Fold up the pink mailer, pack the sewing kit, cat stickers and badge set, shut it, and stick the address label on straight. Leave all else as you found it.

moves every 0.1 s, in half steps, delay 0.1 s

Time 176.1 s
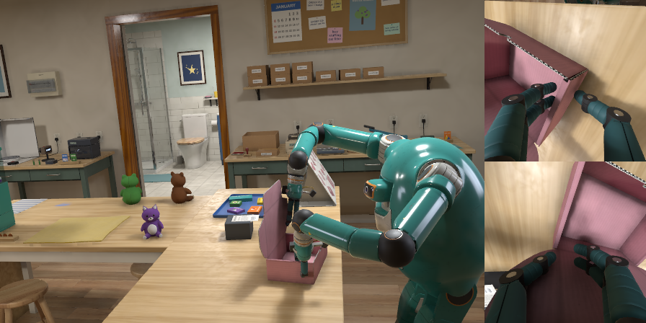C512 R532648674481598495501495400027t500477645i512521647m488521647e573577744 L534668608499587549501549413026t500522645i512479647m488480646e585619523

hold
hold
hold
hold
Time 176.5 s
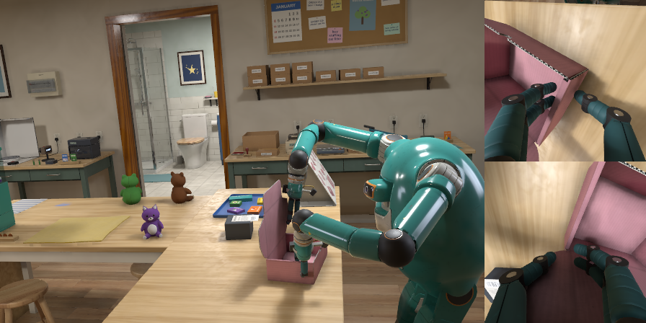C512 R533648677481598500501500400027t500477645i512521647m488521647e573575743 L534668608499587549501549413026t500522645i512479647m488479646e585619523

hold
L502502499
hold
hold
R520506487499514498500t500499500i500502500m500502500 L496498502488506504500t500502500i500498500m500498500
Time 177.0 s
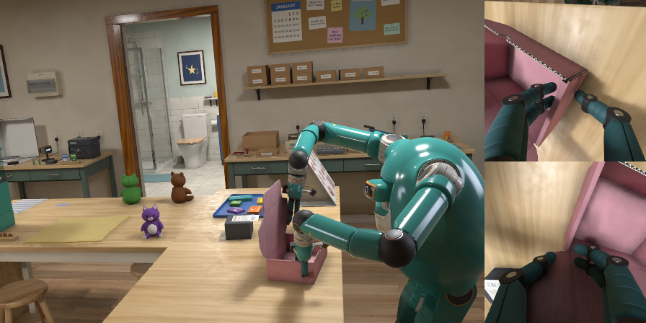C512 R533648676482598500501500400027t500477645i512521647m488521647e573575743 L535668608499587549501549413026t500522645i512479647m488479646e585619523

R541508476498530496500t500496500i500504500m500504500 L494494506478514509500t500504500i500496500m500495500
R549506472500534496500i500504500 L492490506474518511500
R549508472500534496500 L493492504474518511500
R541518476499532498500 L493494504474516511500
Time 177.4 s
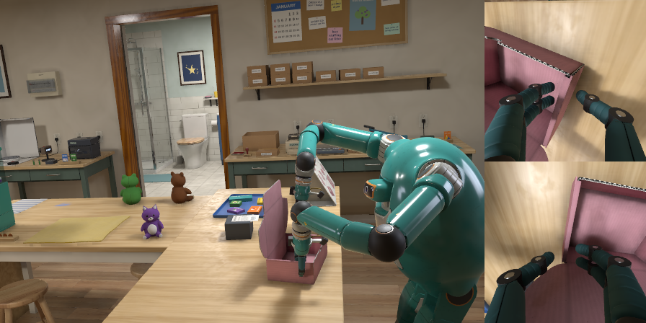C512 R541649672484599503481500402033t500474645i512524647m488524647e571575740 L533666608497593536489535407033t500526646i512476647m488475646e581616527

R534526482499528498500 L492496506473516512500
R523538488501516497500 L487494509473516512500
R512548493 L483494511474518511500
R505554497 L481496510474518511500
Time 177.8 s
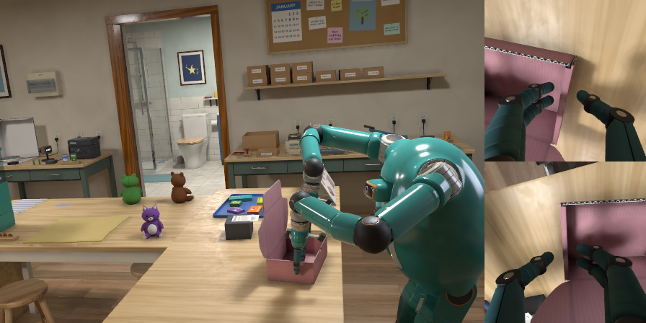C512 R548656668486599505466500406034t500474645i512525647m488525647e568577736 L531665609492598517475515404034t500526646i512475647m488475647e574613533

R502550499e493524495 L481498510476516510500
R500532500 L489500508484508508500
hold
L500500500500500500500
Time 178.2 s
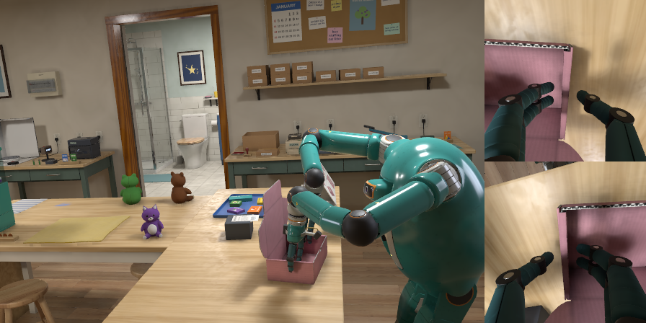C512 R548664668486599505466500406035t500473645i512525647m488525647e566583734 L527665611486599504466499406034t500526646i512475647m488475647e568611541

hold
hold
Rt500504500i500495500m500495500 Lt500496500i500505500m500504500
Rt500505500m500494500 Lt500495500m500505500
Rt500505500i500495500 Lt500495500i500505500
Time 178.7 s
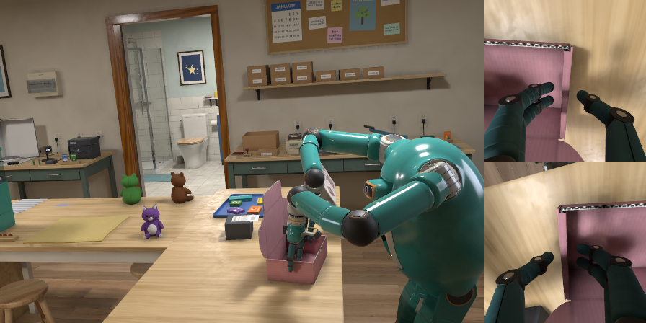C512 R548664668486599505466500406033t500474645i512524647m488524647e567583734 L527665611487599504466500406033t500526645i512476647m488475646e568611541

Rt500505500i500495500m500494500 Lt500495500i500506500m500505500
Rt500505500i500495500m500494500 Lt500495500i500505500m500505500
Rt500505500i500495500m500494500 Lt500495500i500505500m500505500
Rt500505500i500494500m500494500 Lt500495500i500506500m500505500
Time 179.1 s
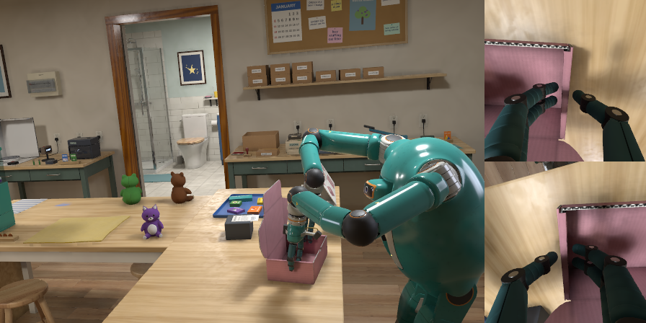C512 R548664668486599505466500406020t500481645i512518647m488517647e567583734 L527665611487599504466500406020t500519645i512483647m488481647e568611541

Rt500505500i500495500m500494500 Lt500495500i500506500m500505500
Rt500505500i500494500m500494500 Lt500495500i500506500m500505500
Rt500505500i500494500m500494500 Lt500495500i500506500m500505500
Rt500499500i500494500m500499499 Lt500495500i500501499m500505500
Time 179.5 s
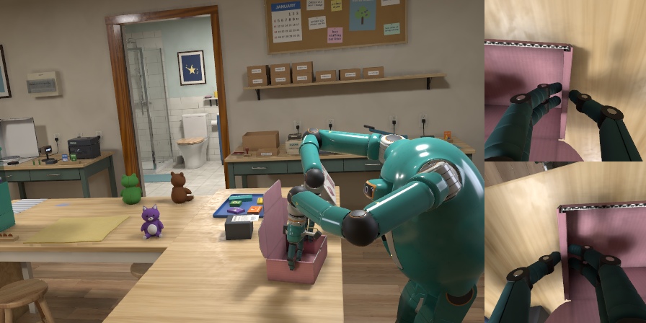C512 R548664668486599505466500406008t500486646i512512647m488511647e567583734 L527665611487599504466500406009t500513646i512488647m488487647e568611541

Rt500503499i500498499m500496498 Lt500499500i500503499m500501500
Rt500506497i500496497m500494497 Lt500496497i500506497m500503498
Rt500510496i500494497m500492497 Lt500493496i500509497m500506497
R499500503i500494497 Lt500491496i500509497m500507497
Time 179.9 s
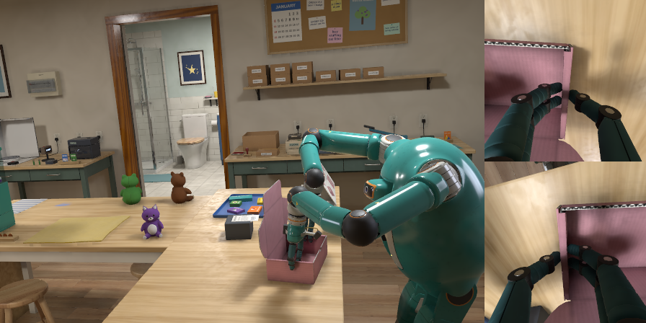C512 R548664668486599505466500406007t500487646i512510647m488510647e567583734 L528665611487599504466500406007t500512646i512488647m488488647e568611541

R487500514500494500500m500492497 L498500510500494500500
R474500527500488500500 L500500521500486500500m500506498
R467500536500484500500 L499500528500482500500i500508497
R465500537500484500500 L500500530500482500500
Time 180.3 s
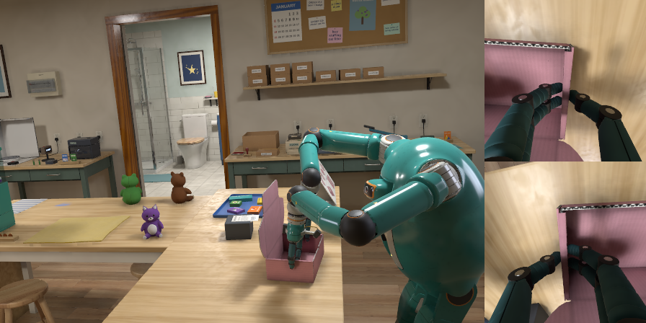C512 R544664672486599504472500404006t500488645i512510646m488510647e568583737 L527665613487599503473500404005t500512645i512489647m488489646e567611543

R466500534500484500500 L500502530500484500500
R465500532500484500500 L501502527500484500500
R466500534500484500500 L501500527500484500500
R466500534500484500500 L501500527500484500500
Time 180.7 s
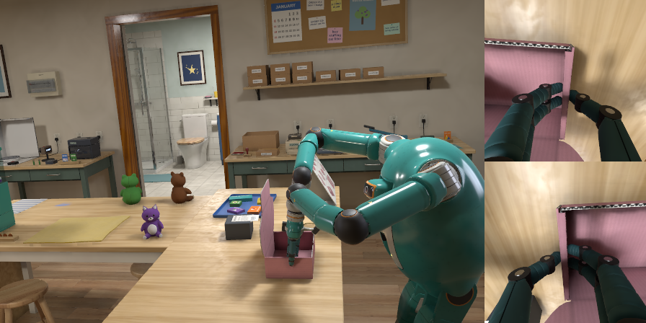C512 R537664679486599503484500401005t500488645i512510646m488510647e571583743 L527665619486599502485500401005t500512645i512490647m488489646e564612549

R466500534500482500500 L499500528500484500500
R468500530500484500500 L500500525500486500500
R481500519500490500500 L499500516500492500500
R492500506
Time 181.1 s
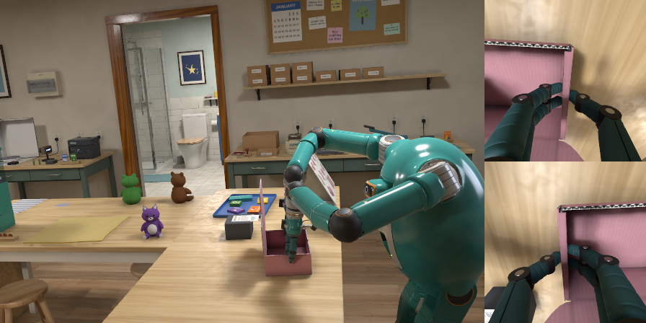C512 R530664686486599501495500400006t500488645i512510646m488510647e573583746 L527665625486599500496500400005t500512645i512490647m488489646e561613555

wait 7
Rt500504499i500497499m500496499 Lt500496498i500504498m500503499
Rt500499500i500499500m500499500 Lt500501500i500501500m500501500
Rt500498500i500502500m500501500 Lt500502500i500499500m500498500
Rt500497500i500503500m500503500 Lt500503500i500497500m500497500
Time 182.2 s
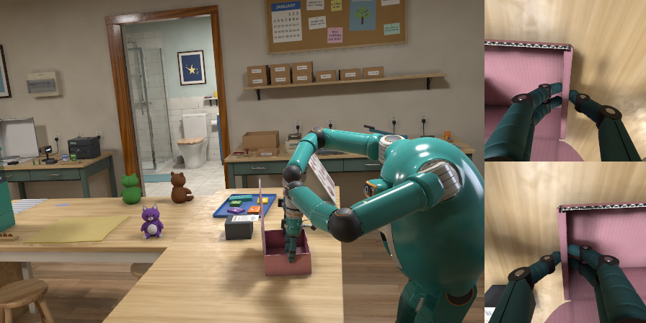C512 R529664686485599501496500400007t500487646i512511647m488510647e573584747 L527665625486599500496500400006t500512645i512489647m488489647e561613555

Rt500497500i500504500m500504500 Lt500504500i500496500m500496500
Rt500493500i500508500m500510499 Lt500507500i500491499m500492500
Rt500485500i500515500m500517499 Lt500510500i500488499m500490500
Rt500478500i500522500m500523500 L500498500i500491500m500491500
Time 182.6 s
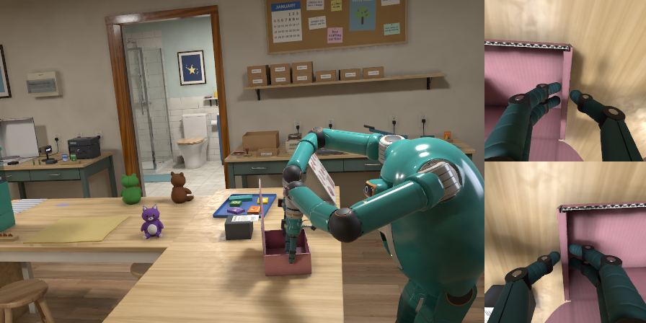C512 R529664686485599501496500400013t500484646i512514647m488513647e573584747 L527665625486599500496500400013t500516645i512486647m488485647e561613555

Rt500477500i500524500m500524500 Li500495500
hold
Lt500501500
hold
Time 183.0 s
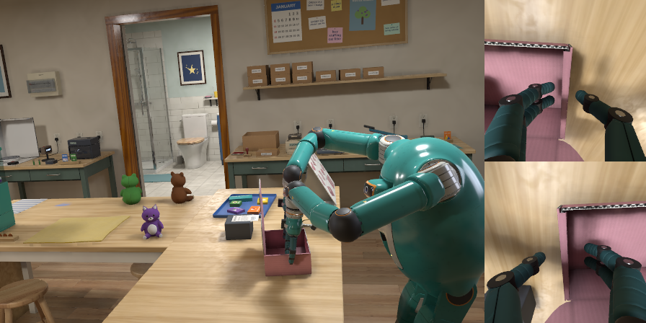C512 R529664686485599501496500400064t500459646i512539647m488540647e573584747 L527665625486599500496500400032t500525645i512476647m488476647e561613555

hold
hold
R500484500 L500486500
R500456500e507472501 L498460501
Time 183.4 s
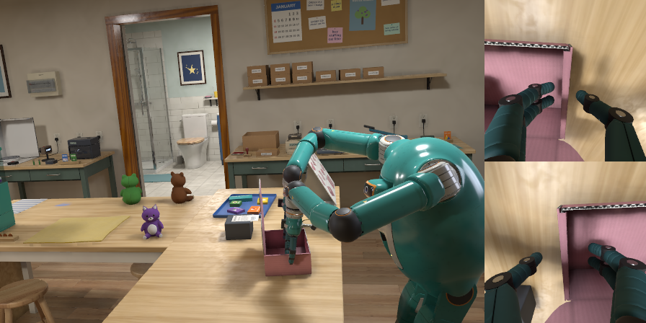C512 R530664686486599501496500400070t500456646i512543647m488543647e573584747 L527664625486599500496500400032t500525646i512476647m488475647e561613555

R509434504499500503500e517458511 L500442496500498500500
R527426513501500506500e530456527 L505444488500494500500
R531446515500500504500e530468527 L510460481502484499500
R515470508 L513474477503472501500
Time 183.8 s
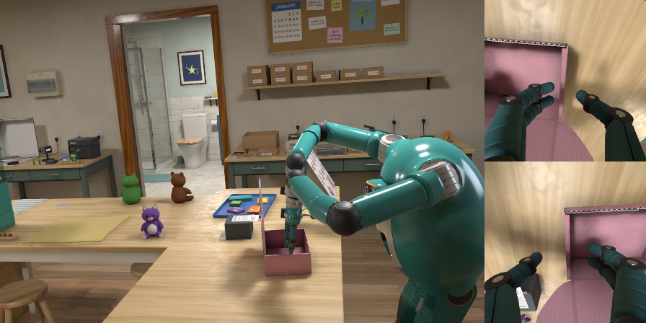C512 R532652687483599501496500400070t500456646i512543647m488543647e577576750 L527655624486599500498500400033t500525646i512476647m488475647e561608554

R503494501500500500500 L515490472504466500500
L516498467506464499500
R500500500 L517496464504464500500
L520496465504464500500
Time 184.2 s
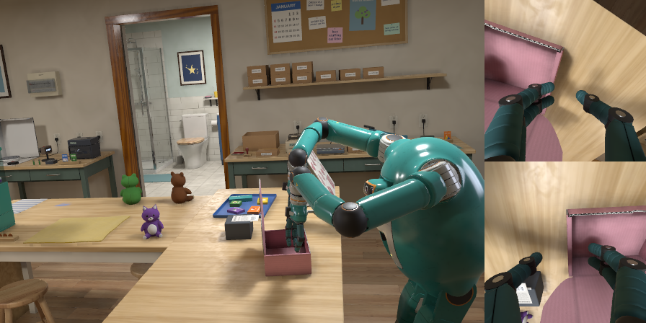C512 R534649688482598501496500400070t500456646i512543647m488543647e579574751 L531651617486599500525504403033t500525646i512476647m488475647e563607549

L520496465504464498500
L519496463504462498500
L519498463504462500500
L520498465506464499500
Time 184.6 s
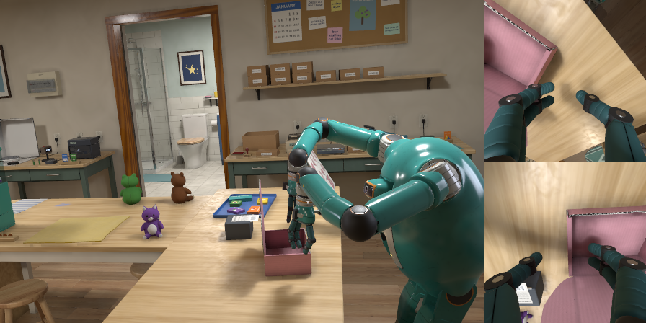C512 R534649688482598501496500400070t500456646i512543647m488543647e579574751 L535650609486599500551507414033t500525646i512476647m488475647e567608541

L520498465506464499500
L520498465504464500500
L518496466504464500500
L518496466504464500500e523490467
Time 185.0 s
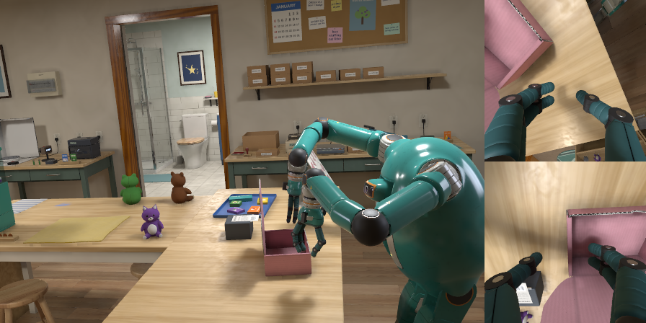C512 R534649688482598501496500400070t500456646i512543647m488543647e579574751 L539649602486599500570510429033t500525646i512476647m488475647e572608534

L520496465504464500500
L520498465504464498500
L519496463506462499500
L520498465506464499500
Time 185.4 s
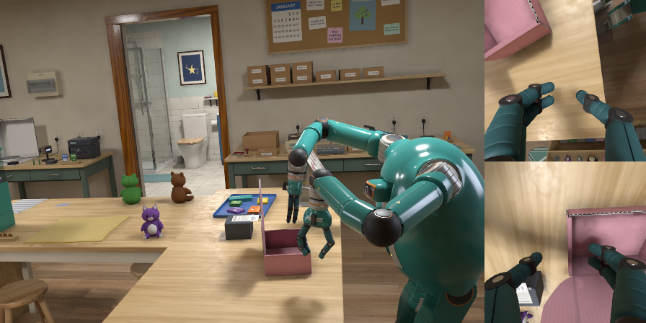C512 R534649688482598501496500400070t500456646i512543647m488543647e579574752 L544649594486599500588513454033t500525646i512476647m488475647e578606527

L520498465504464500500
L518498466504464500500
L517496464504464500500
L519496463504464498500
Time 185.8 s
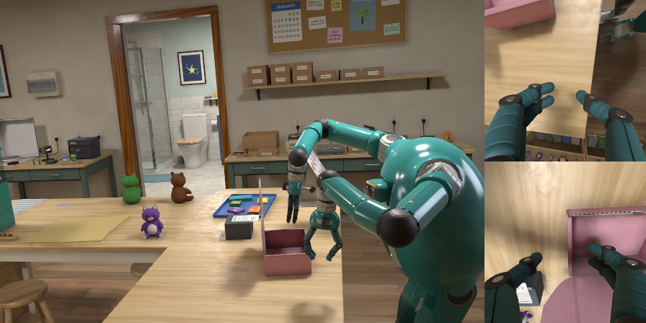C512 R534649688482598501496500400070t500456646i512543647m488543647e579574752 L548648586485599500597514480033t500525646i512476647m488475647e585604520

L516498474504472498500
L507500487502486499500
hold
hold
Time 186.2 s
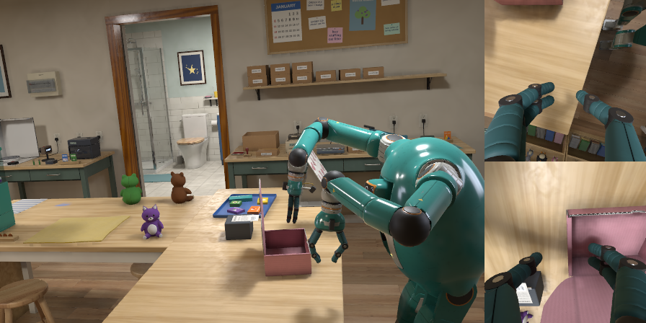C512 R534649688482598501496500400070t500456646i512543647m488543647e579574752 L551648581486599500599514497033t500525646i512476647m488475647e591602515

hold
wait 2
R500498500
hold
hold
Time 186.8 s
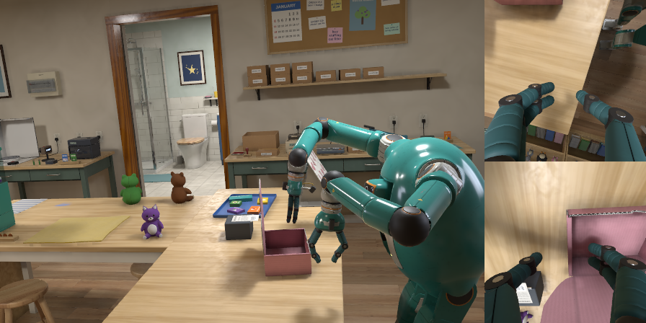C512 R534648688482598501496500400070t500456646i512543647m488543647e579574752 L551648581486599499599514497033t500525646i512476647m488475647e591602515

hold
B500499501
B498496504
B496492509
R501500502 B494488514
B492485518
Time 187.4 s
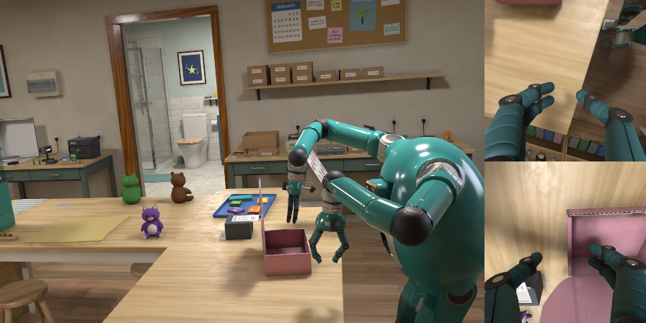C512 R534648688482598501497500400070t500456646i512543647m488543647e579574752 L552648582486599499599514498033t500525646i512476647m488475647e593602516

B490481522
B489477527
B488474531
B486471534
